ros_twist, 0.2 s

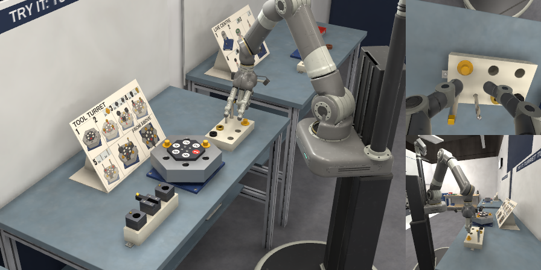R 298 -428 925, 4 6 -100, 51 86 7, 32, tips 0 -29 176, 30 125 157, 0 27 178, -30 125 157. Base. Camera 699 1713 2133, -9 -84 -53, -99 10 1

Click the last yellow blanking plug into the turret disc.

twist: {linear: {x: -0.043, y: -0.029, z: -0.076}, angular: {x: 0.00, y: 0.00, z: 0.00}}
gripper: {position: 0.032}
thumb: {thumb_x: 0.000, thumb_y: 0.000, thumb_z: 0.000}
index: {index_x: 0.000, index_y: 0.000, index_z: 0.000}
middle: {middle_x: 0.000, middle_y: 0.000, middle_z: 0.000}
ring: {ring_x: 0.000, ring_y: 0.000, ring_z: 0.000}
cmd_vel: {linear: {x: 0.000, y: 0.000}, angular: {z: 0.00}}
